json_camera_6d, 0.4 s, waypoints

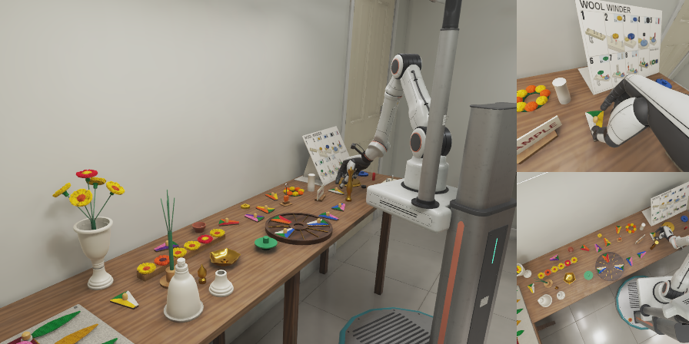R 429 57 2022, -45 87 19, -12 -27 96, 27, tips 21 33 176, 21 101 178, 9 62 105, -14 57 93, -30 56 84. Base. Camera 681, 1 -96 -29
{"arm": {"position": [0.429, 0.057, 2.022], "rotation": [-0.883, -0.413, -0.223, -0.116, -0.268, 0.956], "gripper": 0.027, "thumb": [0.021, 0.033, 0.176], "index": [0.021, 0.101, 0.178], "middle": [0.009, 0.062, 0.105], "ring": [-0.014, 0.057, 0.093], "little": [-0.030, 0.056, 0.084]}, "base": [0.000, 0.000, 0.000]}

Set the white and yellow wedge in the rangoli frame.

{"arm": {"position": [0.424, 0.065, 2.026], "rotation": [-0.884, -0.413, -0.220, -0.114, -0.265, 0.957], "gripper": 0.020, "thumb": [0.021, 0.037, 0.176], "index": [0.021, 0.095, 0.178], "middle": [0.009, 0.062, 0.105], "ring": [-0.014, 0.058, 0.093], "little": [-0.030, 0.056, 0.084]}, "base": [0.000, 0.000, 0.000]}
